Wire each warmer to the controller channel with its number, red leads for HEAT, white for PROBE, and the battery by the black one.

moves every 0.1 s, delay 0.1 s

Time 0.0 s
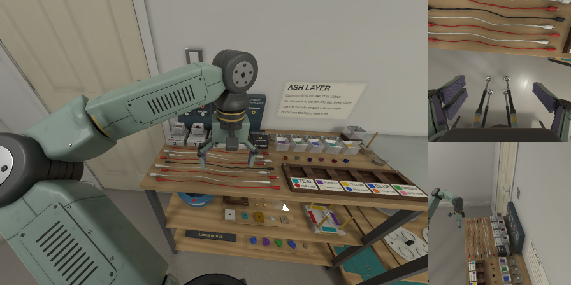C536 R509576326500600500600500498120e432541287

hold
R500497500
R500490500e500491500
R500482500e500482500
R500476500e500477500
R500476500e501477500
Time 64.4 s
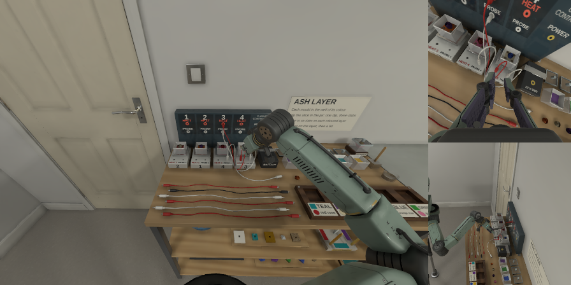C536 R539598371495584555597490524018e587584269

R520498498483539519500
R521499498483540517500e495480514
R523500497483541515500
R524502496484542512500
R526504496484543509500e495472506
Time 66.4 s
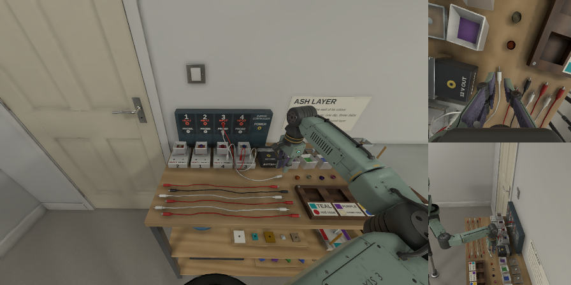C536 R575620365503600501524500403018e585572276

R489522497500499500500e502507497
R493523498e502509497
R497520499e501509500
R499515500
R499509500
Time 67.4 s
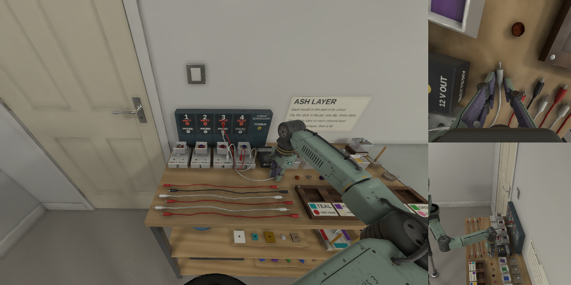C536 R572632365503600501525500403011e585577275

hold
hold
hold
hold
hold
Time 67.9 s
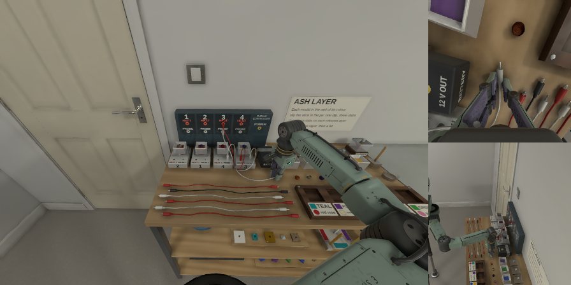C536 R572632365503600501525500403011e585577275

R500486500
R499470501
R496454505500497500500e495476507
R492448508500494500500e492472511
R487445513500488500500e489473515
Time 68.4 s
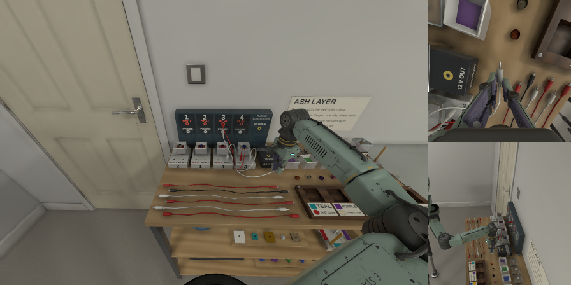C536 R570615366503600502529501404010e584569278

R483448516500481500500e486475521
R480455521500476500500e483477524
R477461524501473500500
R475470526501471499500
R474476528502469499500
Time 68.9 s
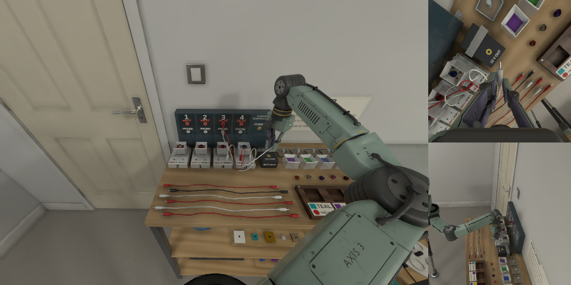C536 R559592377502600503567501426010e575558291

R474483530502469499500
R473489531502469499500e477495528
R472496532502468499500e476497527
R472504532502469498500e476501527
R472514534502470498500e476507527
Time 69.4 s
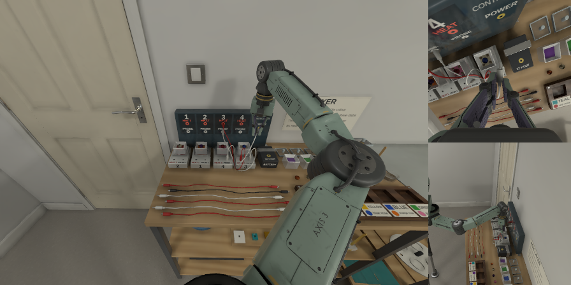C536 R544589395501600507598501479010e562557306

R475523534503474499500e479512525
R480532530502483499500e483516519
R486536524502492499500
R493530515
R498523508
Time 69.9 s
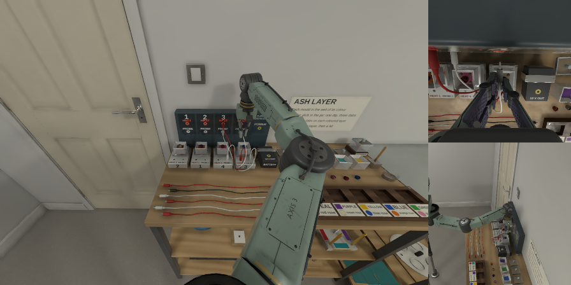C536 R536603407501600509600499500011e554564316

R500512504
hold
hold
hold
hold
R500500502
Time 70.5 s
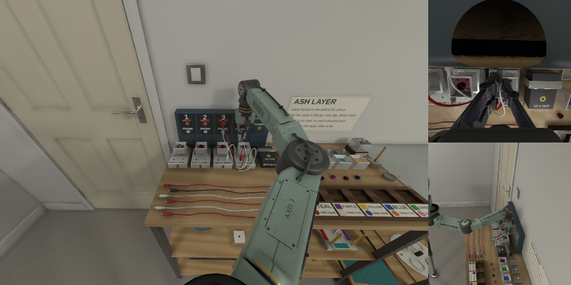C536 R536606408501599510600499500010e554566316

R500500503
R500500504
R500500504
R500500504
R500499504
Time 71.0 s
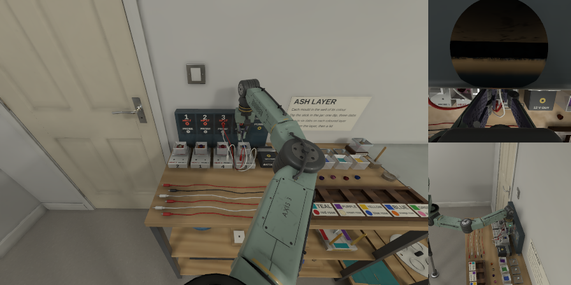C536 R536606410500600510600500500010e551566318

R500499507
R501499510
R500499510
R500499509
R500499508
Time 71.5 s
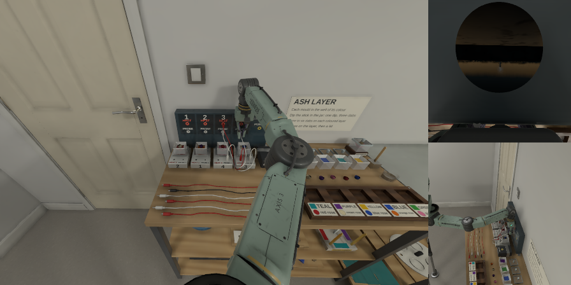C536 R536606414500600509600500500011e546566321

R500500507
hold
hold
R500500503
R500500501
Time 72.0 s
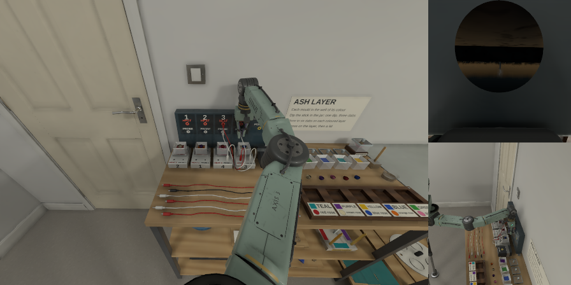C536 R536606414501600509600499500011e545566322

R500500499
R500500498
hold
hold
R500499498500500501510
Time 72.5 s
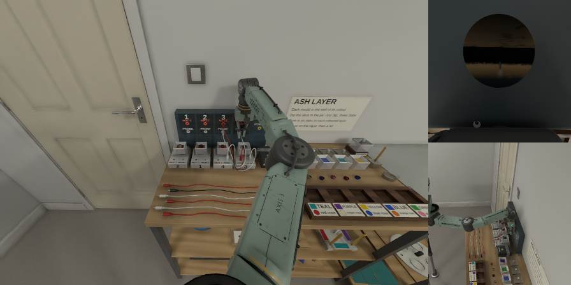C536 R536606414501599510600499500010e547566320

hold
hold
R500501500
hold
hold
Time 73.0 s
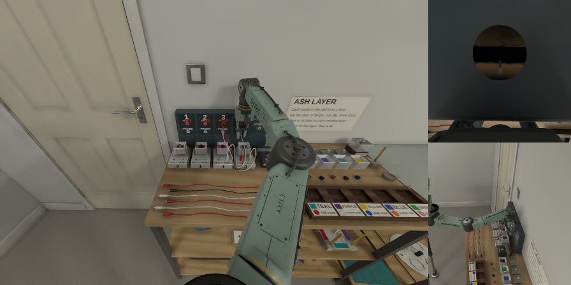C536 R536606413500599510600500500021e548566320

hold
R500485497500500500497
R500469493e498481498
R501455484500501500500e503474492
R502452476499504500500e508473486
R504458468499514501500e518479480
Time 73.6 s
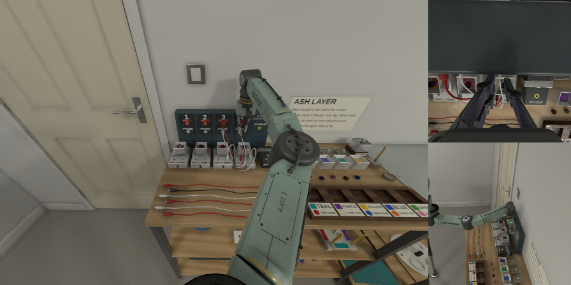C536 R536589407500600510600500497018e549557316

R505467464499525502500e523483476
R507477462499532503500
R509485463499534503500
R510492465498534503500
R511496467498535503500e522497473
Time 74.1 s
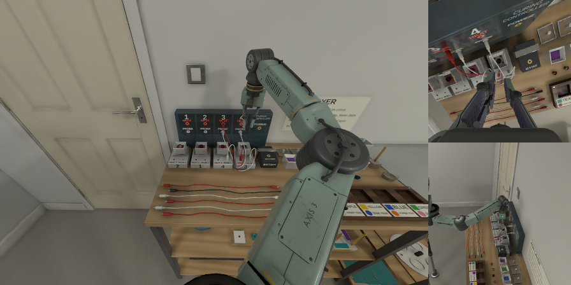C536 R539578390501600509588504453018e562552303

R512500468498535503500e521496472
R514503467498536503500
R516507468498536502500
R517510469498534502500
R520514469498533502500e519502468
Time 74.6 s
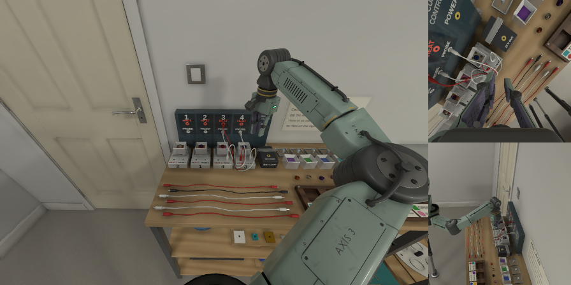C536 R547580372502600506537505407018e573551288

R523519468499532501500e519503466
R526528468498525500500e519509465
R528536470497516500500e519517467
R528544474e518523470
R525549480498502500500e515525475
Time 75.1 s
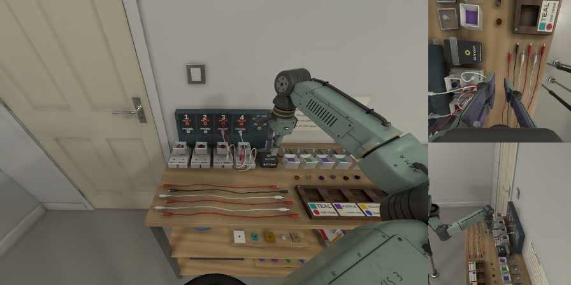C536 R561596356503600502499503400018e583557270

R519550486498500500500e511525483
R512545493e507521491
R505535497499500499500
R502525499
R500512500
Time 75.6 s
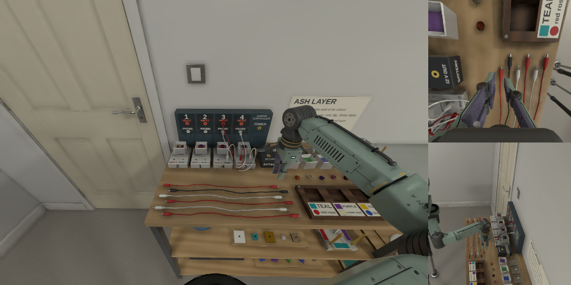C536 R567616352504600500499500400018e587567265

R500504500
hold
hold
R495506499
R490512499500501500500
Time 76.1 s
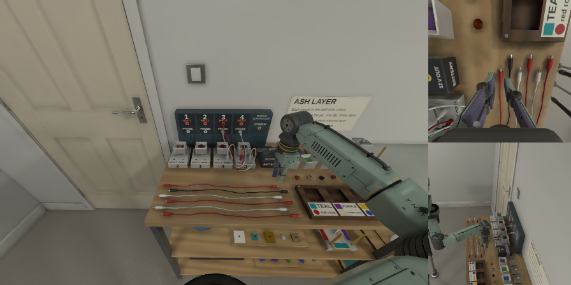C536 R566619352504600500499500400018e587569265

R488519499500503500500
R489523499500503500500
R493522499
R497518499e501506499
R499514500
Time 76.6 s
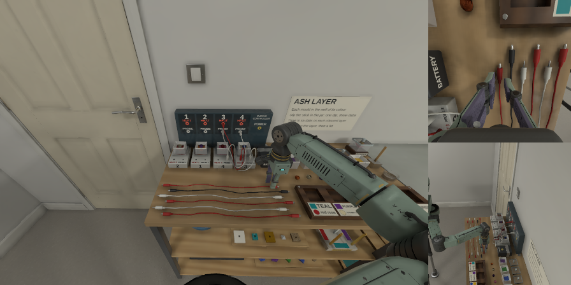C536 R562629351504600500496500400018e588574266

R500510500
hold
hold
R500501500500500500482
hold
